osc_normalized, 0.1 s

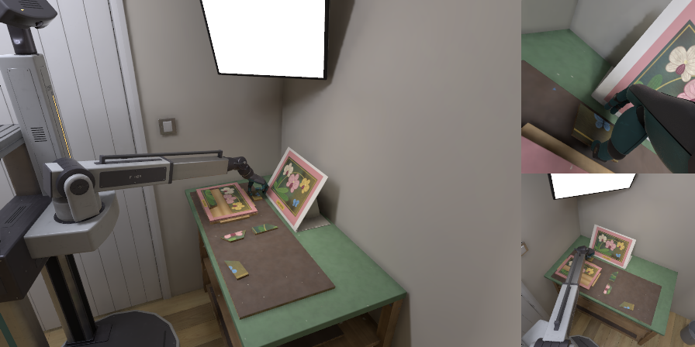R 780 443 34, -1 0 -100, 99 15 -1, 61, tips 15 9 122, 24 85 123, 6 85 122, -9 31 78, -18 32 70. Base. Camera 491 -1055 868, 18 89 -42, 98 -20 0

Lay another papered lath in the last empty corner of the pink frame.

[0.000, 0.000, 0.000, 0.000, 0.000, 0.000, -0.29, 0.000, 0.000, 0.000, 0.000, 0.000, 0.000, 0.000, 0.000, 0.000, 0.000, 0.000, 0.000, 0.000, 0.000, 0.000, 0.000, 0.000, 0.000]
